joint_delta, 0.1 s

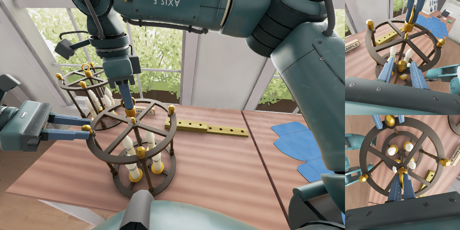R joints 116 7 -90 85 -64 96 -22, 404 39 322, 0 -1 -100, 98 18 0, 7. L joints 102 81 -99 125 -43 46 -53, 382 161 272, 16 -85 -50, -98 -19 -1, 37. Torso joints 381. Base. Camera 112 -17 517, 74 -16 -66, -21 -98 0

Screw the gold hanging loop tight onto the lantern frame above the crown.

R500500500500500500500493 L500499500498502502497500 B500500500
